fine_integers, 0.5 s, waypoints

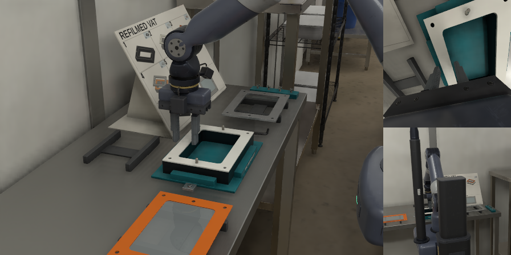R 569 -5 908, 0 0 -100, -100 0 0, 36. Base. Camera 188 938 1382, 33 -85 -40, -93 -36 -1
56936,-510,90804,22160,-22202,7,3593,0,0,0

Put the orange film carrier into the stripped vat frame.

56869,-520,97285,22166,-22208,23,3594,0,0,0
